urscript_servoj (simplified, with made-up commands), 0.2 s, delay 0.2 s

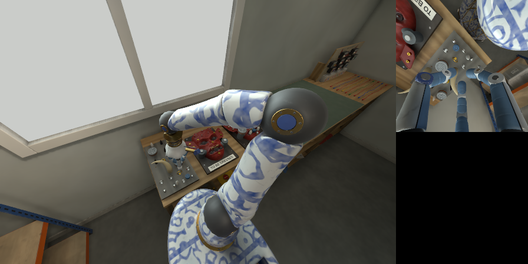R joints -87 -22 -69 133 -25 58 -72, 339 29 1067, 0 -1 -100, -26 96 -1, 22, tips 0 -21 146, 15 9 145, -16 9 145. Torso joints 587. Base. Camera 10 111 1612, 60 -34 -72, -49 -87 0
servoj([-1.5149, -0.3827, -1.2019, 2.3266, -0.4348, 1.0053, -1.2543])
rq_move(216)
set_thumb([0.000, -0.021, 0.146])
set_index([0.015, 0.009, 0.145])
set_middle([-0.016, 0.009, 0.145])
set_torso([0.587])
set_base([0.000, 0.000, 0.0000])

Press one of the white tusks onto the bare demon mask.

servoj([-1.9039, -0.2836, -1.5962, 2.4005, -0.4134, 0.7734, -1.2757])
rq_move(203)
set_thumb([0.000, -0.023, 0.147])
set_index([0.020, 0.011, 0.147])
set_middle([-0.020, 0.011, 0.147])
set_base([0.000, 0.000, -0.0004])
